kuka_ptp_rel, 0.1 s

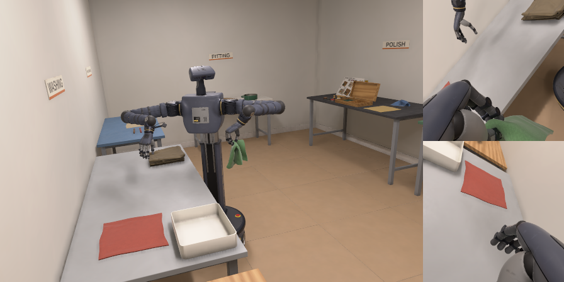R joints 82 66 -83 125 54 -73 64, 502 -245 222, 0 0 -100, 100 1 0, 65, tips 15 7 124, 21 87 125, 4 87 125, -13 87 121, -28 90 109. L joints 90 78 -83 114 120 -71 -50, 418 275 272, 0 0 -100, -13 99 0, 5, tips 9 -31 124, 23 -49 125, 4 -52 126, -13 -48 122, -28 -49 109. Torso joints 730. Base. Camera 2191 585 835, -93 -23 -29, -22 97 -8

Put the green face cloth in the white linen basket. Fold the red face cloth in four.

L: GRIP(0.0)
SET_base({forward 0.0, left 0.0, turn_left 3.37})
